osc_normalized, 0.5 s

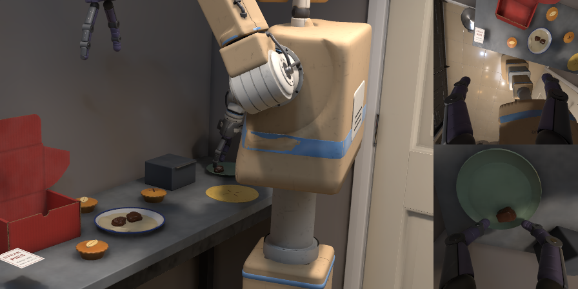R 376 -646 40, 27 1 -96, 0 100 1, 57, tips 0 -37 146, 0 37 147. L 399 153 493, 1 0 -100, 0 -100 0, 126, tips 0 75 146, 0 -74 147. Base. Camera -261 1464 681, 28 -92 -26, -95 -30 3

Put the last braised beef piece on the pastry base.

[0.000, 0.001, -0.092, 0.000, 0.000, 0.000, 0.08, 0.000, 0.000, 0.000, 0.000, 0.000, 0.000, 0.000, 0.000, 0.000, 0.000, 0.000, 0.000, -1.00, 0.000, 0.000, 0.000, 0.000, 0.000, 0.000, 0.000, 0.000, 0.000]
